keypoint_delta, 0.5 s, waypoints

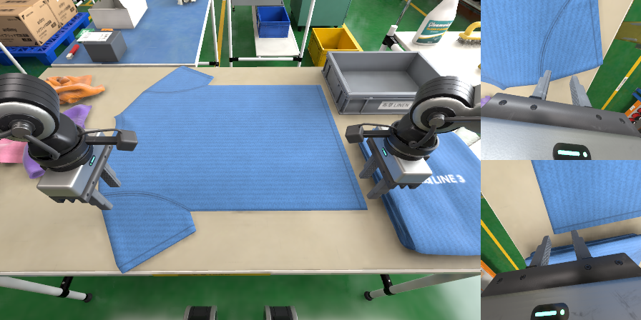R 276 405 244, 0 100 -1, 0 1 100, 40. L -252 375 205, -1 100 1, 0 1 -100, 38. Base. Head 0 53. Camera 485, 0 80 60, 100 0 0

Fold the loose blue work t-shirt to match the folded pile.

R500541501499500504499500495 L542570430502499498502500498 B500500500
